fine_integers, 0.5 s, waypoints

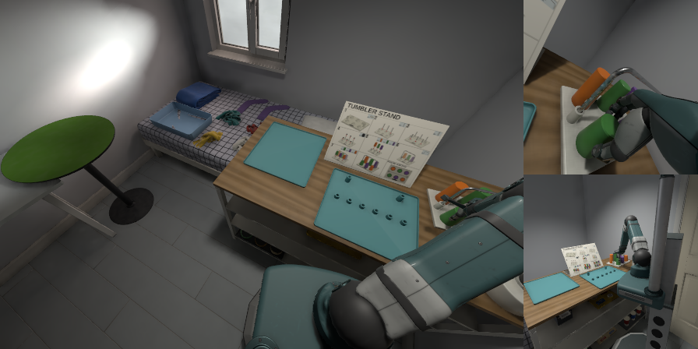R 491 -510 79, 13 -15 -98, 61 -77 20, 54, tips 15 11 124, 24 81 126, 7 80 125. Base. Camera 13 187 765, 60 12 -79, 20 -98 0
49060,-51020,7878,27874,9736,1064,5427,1493,1122,12442,2429,8073,12554,654,8026,12527,0,0,0

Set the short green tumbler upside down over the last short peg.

48947,-50957,10064,27870,9720,1052,6078,1499,854,12437,2429,8473,12554,652,8447,12522,5,0,-4
